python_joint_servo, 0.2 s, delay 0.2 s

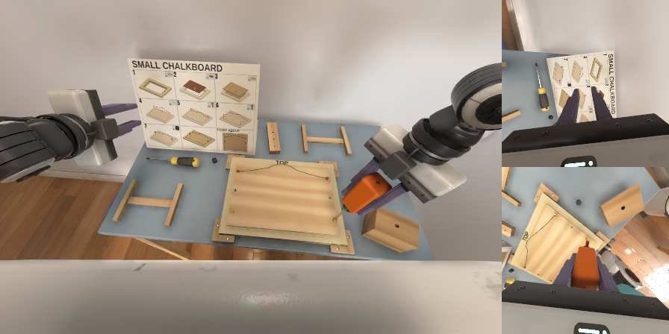R joints 82 73 -82 132 97 -85 -56, 307 -237 178, -8 18 -98, -91 -42 0, 42. L joints 23 74 -31 141 24 -66 -25, 501 296 252, 85 0 -52, 52 -1 85, 30. Torso joints 393. Base. Head 0 57. Camera 139 1 569, 55 0 -84, 0 -100 0
right.servo_j([1.424, 1.270, -1.436, 2.312, 1.700, -1.485, -0.974])
right.gripper.move(0.042)
left.servo_j([0.402, 1.298, -0.545, 2.455, 0.416, -1.152, -0.433])
left.gripper.move(0.030)
torso.move(0.393)
base.move(0.000, 0.000, 0.000)
head.move(0.002, 0.992)

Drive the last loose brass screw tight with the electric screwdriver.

right.servo_j([1.407, 1.270, -1.447, 2.311, 1.678, -1.468, -0.978])
right.gripper.move(0.032)
left.servo_j([0.407, 1.292, -0.547, 2.453, 0.419, -1.158, -0.439])
